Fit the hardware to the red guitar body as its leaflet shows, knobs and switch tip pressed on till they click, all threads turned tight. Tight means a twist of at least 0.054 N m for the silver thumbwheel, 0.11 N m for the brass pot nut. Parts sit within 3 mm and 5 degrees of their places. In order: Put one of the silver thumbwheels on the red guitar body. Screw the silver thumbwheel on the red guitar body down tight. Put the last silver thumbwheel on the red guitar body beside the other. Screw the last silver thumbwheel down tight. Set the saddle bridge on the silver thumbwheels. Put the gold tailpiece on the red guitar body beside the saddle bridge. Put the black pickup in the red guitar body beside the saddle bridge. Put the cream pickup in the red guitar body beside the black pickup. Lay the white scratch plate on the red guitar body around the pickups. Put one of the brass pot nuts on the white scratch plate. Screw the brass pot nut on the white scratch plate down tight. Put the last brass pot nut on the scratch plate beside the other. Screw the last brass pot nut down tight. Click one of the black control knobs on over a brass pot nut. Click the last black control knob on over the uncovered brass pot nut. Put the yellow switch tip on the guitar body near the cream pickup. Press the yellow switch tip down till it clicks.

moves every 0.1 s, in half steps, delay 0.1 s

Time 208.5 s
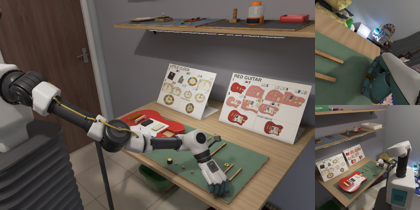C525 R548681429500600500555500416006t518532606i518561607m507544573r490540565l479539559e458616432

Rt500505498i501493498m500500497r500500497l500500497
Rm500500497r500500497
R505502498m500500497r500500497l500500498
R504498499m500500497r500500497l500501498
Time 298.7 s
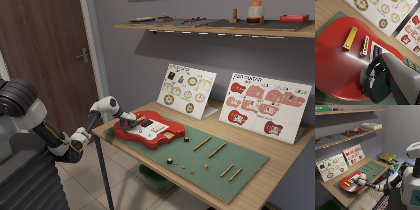C525 R452670542501600500585499552005t516532607i519559608m506545563r490543556l478542551e401643454

R506504489500526500500
R501500498500492500500
R499498497
Rt500510495i502490495
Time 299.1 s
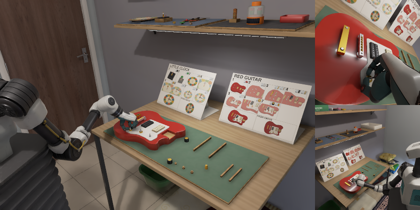C525 R452670541500600500590500543000t520540604i520553605m506545563r490543556l478542551e400642456

hold
Rt500510495
Rt500509495i502493496m500500501l500500501
Rt499500498i500501499m500498503r500499503l501498502
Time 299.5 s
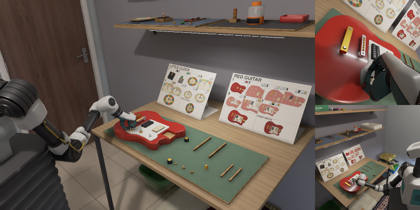C525 R452669541501600500588500547000t520541604i520551605m506545563r490543556l478542551e400642455

Rt498490502i498512502m500500506r500499504l500499504
Rt498485502i498516502m500500510r500498508l500498505
Rm500500508l500499504
Ri499507501l500500502
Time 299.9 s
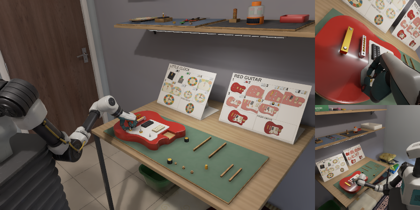C525 R452669541501600500588500547004t518534605i518561607m506544568r490541561l478540554e400642455

Rt500498500m500500502r500500502l501500502
Rr500500502
Rm500500501
Rt500501500i500499500l500500502
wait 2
R502502494500492500500
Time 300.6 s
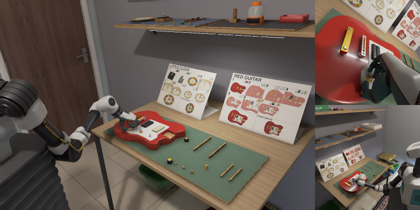C525 R452669541501600500588500547014t518527606i517567608m506543574r490540566l479539559e400642455

R505504493500476500500
R508504490499464502500
R507504488501462503500
R506504489502468501500
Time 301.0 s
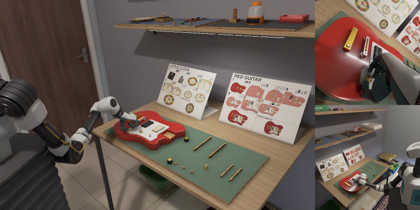C525 R452669541500600499580500560013t518527606i517567608m506543574r490540566l478540559e403643452

hold
hold
R501502498499500502500
R503502497
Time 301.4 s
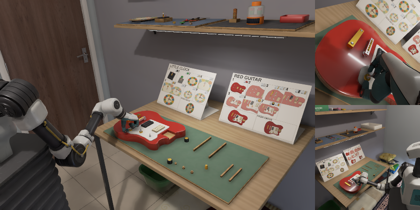C525 R453670540500600500570500571013t518527606i517567608m506543574r490540566l478540559e406644449

hold
hold
R504504495
R506504494t500504500i501495500
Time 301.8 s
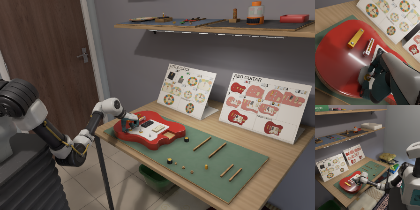C525 R453670540500600500570501571013t518527606i517567608m506543574r490540566l478540559e406644449

R505504493
R504504495t500504500i501495500
Ri500495500
Rt500502500i500495500
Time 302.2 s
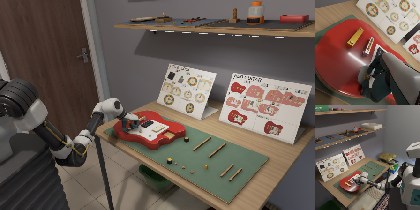C525 R453670539500600500570501571007t518531606i518562608m506543574r490540566l478540559e406644449

Rt499497500i500495500
Rt500501498i501497498r500500499
Rt501508496i502493495m500500497r500500497l501500498
Rt502514494i503488492
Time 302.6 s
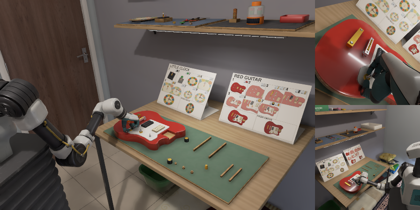C525 R453670539500600500570500571006t517531606i518559608m506543574r490540566l478540559e406644449

Rt501514494i502487492m500500497r500500497l501500497
Rt501515493i502484491m500500497r500500497
Rm500500497r500500497l500500498
Rm500500497r500500497l500500498
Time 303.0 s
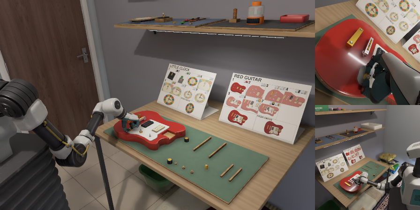C525 R453670539500600500570500571004t517532607i521559608m506543570r490540562l479540556e406644449

Rm500500497r500500497l500500498
hold
R504506495501504498500m500500497r500501497l500501498
R505506493501522498500
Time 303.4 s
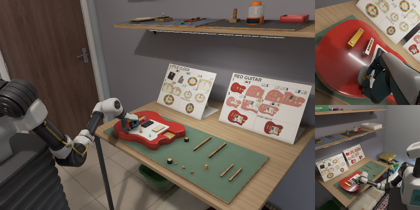C525 R453670539500600500570500571004t516532607i518559608m506544567r490540559l479540554e406644449

R505506493502542501500t503515491m500500497l500501498
R502506494500548500500
R502506494500544500500t504515491i503485491m500501498r500501499l500501498
R503506492500538500500
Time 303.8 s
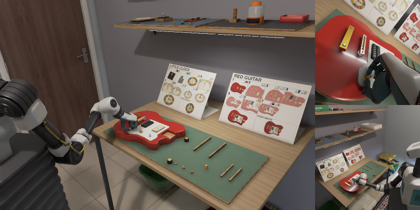C525 R453670539500600501587499550004t514532607i518560608m506544563r490541557l478541552e403643452

R505506493500530500500
R501500496500492500500t506515491m500501500r499501499
hold
hold
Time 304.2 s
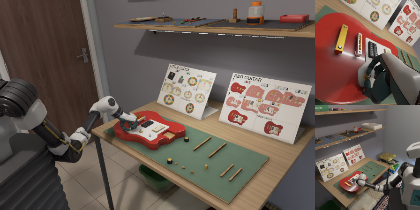C525 R453670539501600501590499544005t515533607i520559608m506545563r490542556l478542551e401643455

hold
hold
R501502498499512502500
R501502498499524502500
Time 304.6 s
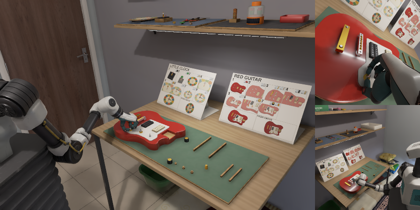C525 R453670539501600501590499544005t515533607i520560609m506545563r490542556l478542551e401643454

R501502498500526500500
R501502496500522500500t507515491r500501500
hold
hold
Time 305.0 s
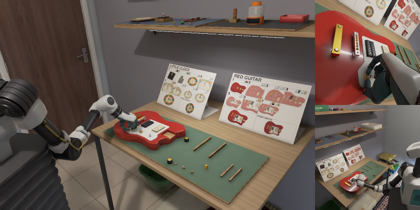C525 R453669539500600500596500529005t514533607i520560609m506545563r490543556l478542551e400641457

hold
Rt503508496i500491496
Rt499500500i500499500
Rt499498500i500502500
Rt499495501i500504499
Rt500492500i499509499m500499503r500499502l500499501
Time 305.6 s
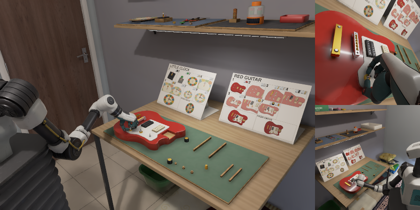C525 R453669539500600500596500529006t515532607i520561609m506545563r490543556l478542551e400641457

Rt501496500i498507499m500499506r500498505l501498505
Rt502499499i498503499r500499504l500499504
Rm500500506r500497504l501498504
R503490497t502501500m500500505r500498504l500499504
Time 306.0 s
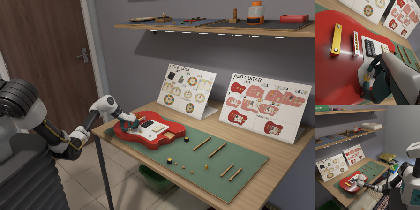C525 R453670539500600500596500529015t516527607i518568608m506544568r490542560l478540555e400641457

R503468497t501500500m500499505l501499504
R516446497508500495500
R539434497523496483500r500500502
R564436493535494472500l500500501
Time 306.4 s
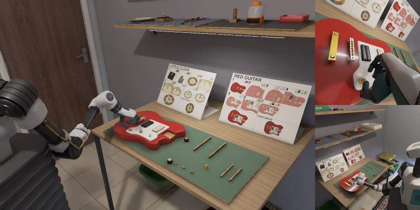C525 R455661540503600505596495529014t517527607i517567608m506543574r490539564l479539559e400641458

R578444490545492465500
R578458490545492465500r500501501
R569474491539492467500
R551490493528496474500
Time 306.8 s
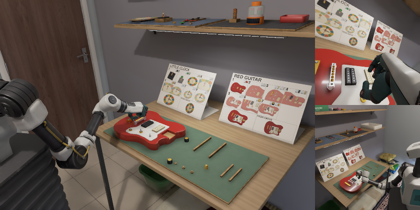C525 R471649540525590534589464529014t517527607i517567608m506543574r490540566l478539559e408645446

R534504493519498483500
R519508494512498491500
R510508495506498496500
hold
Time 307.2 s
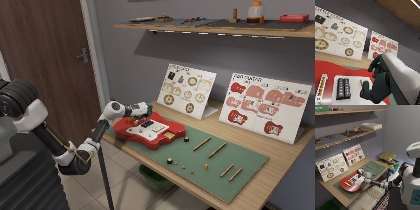C525 R477649540534582546584451526014t517527607i517567608m506543574r490540566l478539559e413646438

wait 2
Rt500499501i500501502m500500501
Rt501494509i499509511m499501512
Rt502480517i501523518m498514535
Rt501468516i504531514m499537547
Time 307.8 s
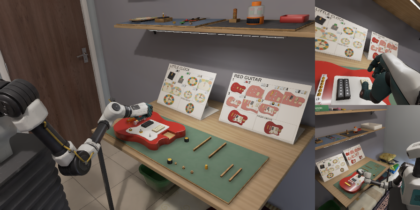C525 R477649540534582546583451526020t517523612i517573615m506543581r490540566l478539559e413646437

Rt498469508i506527505m501558538
Ri506515499m502544517
Rt497491498i503507499m502531503
hold
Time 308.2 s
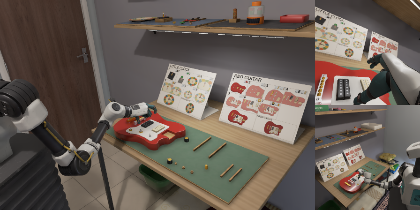C525 R477649540534582546583451526095t516490624i523604625m506597626r490540566l478539559e413646437

Rm500507500
hold
B502499495
B508496481
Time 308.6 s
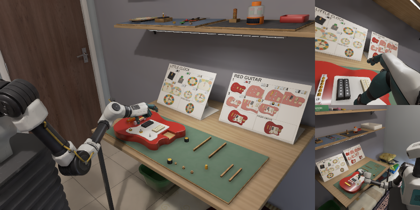C525 R477649540534582546583451526096t515488623i523604625m507606626r490540566l478539559e413646437

B514491464
B519488452
B519488451
B515491462
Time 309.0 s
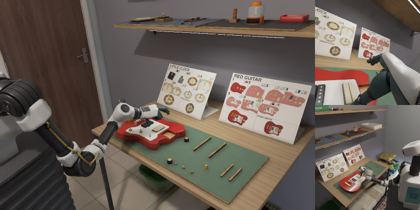C525 R495649529539582542586451516096t515488623i523604625m506606626r490540566l478539559e419646435

B508495480
hold
hold
hold
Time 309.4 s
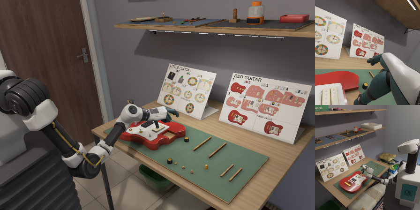C525 R503649523541582540586451511096t515488623i523604625m506606626r490540566l478539559e423646432

hold
hold
hold
hold
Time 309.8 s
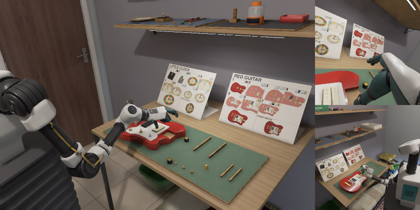C525 R503649524541582540587451511096t515488623i523604625m506606626r490540566l478539559e423646433

hold
hold
hold
R510494497497500503500t500508502i500492501m500492500
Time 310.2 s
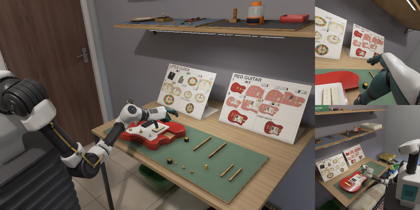C525 R503649524541582540586451511096t515488623i523604625m506606626r490540566l478539559e423646433

R518490498491498507500t500511502i500488501m500488500
R533494497484496514500t500514501m500489500
R545508493478496520500t500511500m500489500
R556518493474494525500t500509500i501495499m500488500
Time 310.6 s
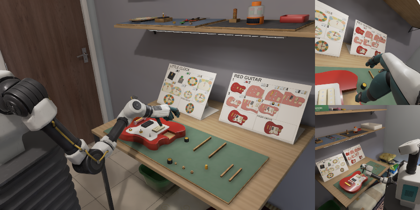C525 R507648524534588533589459517078t515500625i523592626m506594626r490540566l478539559e427644435

R560526494471494528500t500510500i501491500m500488500
R562532493471494528500t500511500i500491500m500488500
R562538493471492528500t500509500i500490500m500488500
R558544491474494525500t500509499i500490499m500494499
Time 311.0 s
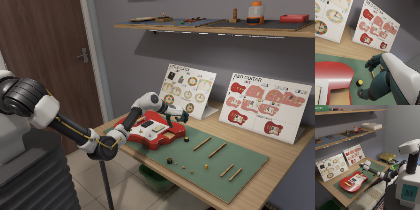C525 R519654522515598514594482528054t515512625i524583626m506580626r490540566l478539559e440635443

R548546490477494522500t500508500i500490500m500494500
R531546492486496514500t500505499i500497499m500496499
R515544493494498506500t500502500i500497500m500497500
R504538495t500506499i500495499m500497499
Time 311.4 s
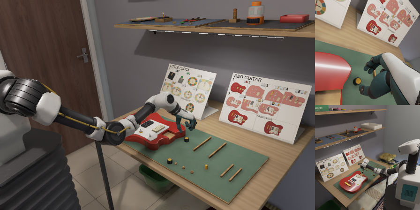C525 R527663521500600501595499533037t515521624i524574625m506572625r490540566l478539559e448625453

R501528496t501516497i499490499m500493498r500500497l501501498
Rt500504500i500498500m500498500r500500499l501500500
Rt500496501i500503501m500503501r500500501
hold
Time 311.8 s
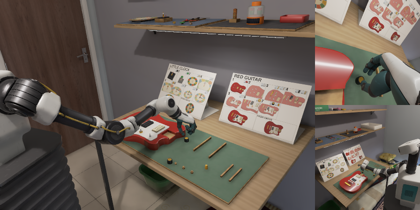C525 R528668521500600500594500533023t516530623i523568625m506568624r490540564l479539559e447625454

R500504494m500503501l500500501
Ri500501500
R502514494499502502500
R503524492
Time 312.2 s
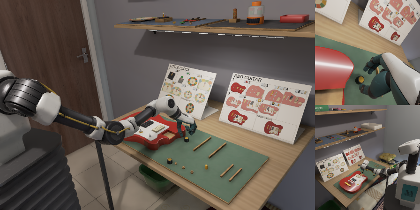C525 R528668521501600500594499533035t515522624i524572626m506572626r490540566l479539560e447625454

R500530494
R499530496
R499524496
R501518496
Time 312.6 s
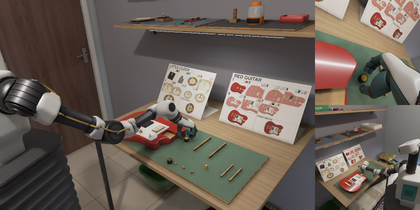C525 R528674520500600499595500532035t515522624i524572626m506572626r490540566l479539560e447625455

R501514496
R499510496t500506500i500494500m500494500
R499506496
Ri500494500m500494500
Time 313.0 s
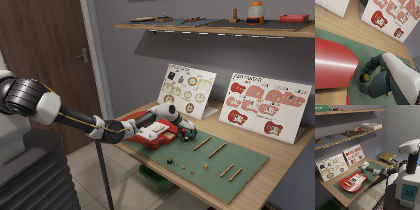C525 R528676520500600500595500532030t515525625i524569626m506569626r490540566l479539560e447624455

Rt500505500i500494500m500494500
Rt500504500i500494500m500494500
Rt500504500i500494500m500494500
Rt500505499i500497499m500497499
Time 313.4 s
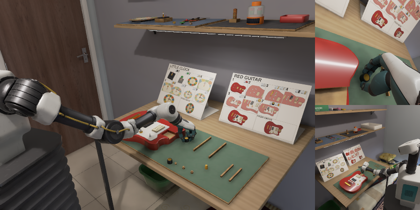C525 R528676520500600500595500532020t515528625i524563626m506563626r490540566l479539560e446625455

Rt501515495i499494497m500494496r500500498l500500498
Rt502525491i498490496m499490495r500500497
Rt503526490i498488496m499489495l501500497
Ri498487496m499488495r500500497l501501497
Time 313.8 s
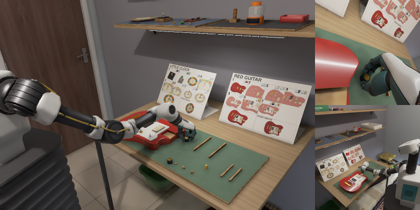C525 R528676520500600500595500532016t515531624i524562625m506562625r490540564l479539558e446624455

Ri497485495m500488495r500500497
Rl501500498
R499496496r500500497l500500498
R499490496
